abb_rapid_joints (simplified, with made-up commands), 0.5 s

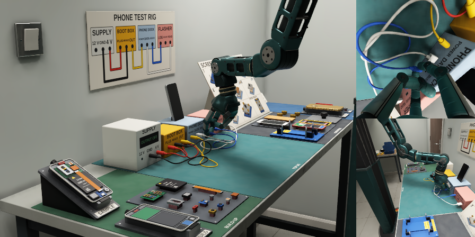R joints 20 16 69 -6 -97 -26, 485 -126 39, 45 5 -89, 89 10 45, 20, tips 0 29 106, 12 7 154, -11 6 154. Torso joints 819. Base. Camera -381 1265 454, 57 -79 -22, -81 -59 -1
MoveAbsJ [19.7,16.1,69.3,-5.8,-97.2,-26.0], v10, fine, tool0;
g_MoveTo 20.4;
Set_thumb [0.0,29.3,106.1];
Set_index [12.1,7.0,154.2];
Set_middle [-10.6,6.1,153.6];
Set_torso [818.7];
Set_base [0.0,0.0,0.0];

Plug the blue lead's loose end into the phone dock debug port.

MoveAbsJ [19.1,18.5,65.6,-5.8,-96.5,-25.3], v30, fine, tool0;
g_MoveTo 5.6;
Set_thumb [0.0,30.2,105.1];
Set_index [-3.7,-2.1,145.3];
Set_middle [5.4,-3.3,144.3];
